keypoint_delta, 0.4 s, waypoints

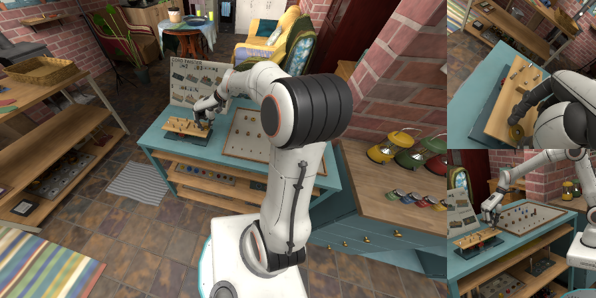R -94 549 594, 0 100 1, -93 0 37, 0, tips 4 52 176, 38 83 179, 10 63 99, -14 59 88, -31 57 79. Base. Head -6 51. Camera 645, 0 78 62, 100 0 0

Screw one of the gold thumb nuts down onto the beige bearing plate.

R500501500t514501498i490498497m500500499r500500500l501500499 E500500
